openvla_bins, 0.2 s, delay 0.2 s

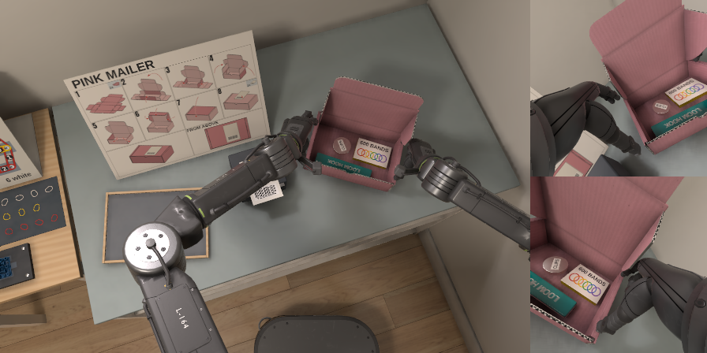R 334 -43 1073, -24 24 94, 26 -92 30, 59, tips 13 -9 103, 13 90 103, 5 37 62, -9 33 56, -18 33 50. L 101 -87 1027, 25 21 95, -26 95 -15, 81, tips 13 8 104, 20 -84 105, 5 -87 105, -9 -34 56, -18 -33 50. Base. Camera 1888, 0 -30 -95

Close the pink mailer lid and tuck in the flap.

128 128 128 130 129 128 141 128 128 128 128 128 128 128 128 128 128 128 128 128 128 128 142 123 102 135 122 129 138 128 122 128 128 134 128 128 134 128 128 128 128 128 128 128 128 128 128
